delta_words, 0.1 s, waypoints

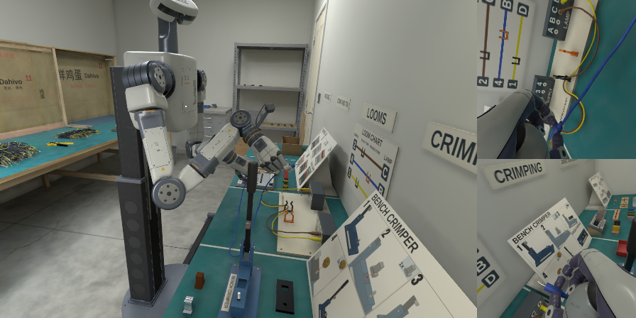R 171 265 732, 73 68 2, 3 -1 -100, 0, tips 18 35 106, 19 56 108, 7 45 62, -10 43 55, -22 42 51. L 64 429 1013, 29 83 48, -88 4 47, 1, tips 18 -36 106, 18 -58 107, 7 -45 63, -10 -43 56, -22 -42 51. Base. Camera 1333, 1 31 95, 100 -4 0

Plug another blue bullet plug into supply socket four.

R right 20 up 20 near 17 cw 1 tipright 1 close 1t502507497i501492495m500500500r500500500l501500501 L right 33 up 57 near 7 tipnear 1 cw 14 close 1t501487492i502512494m500500500r500500500l500500500 B500500500
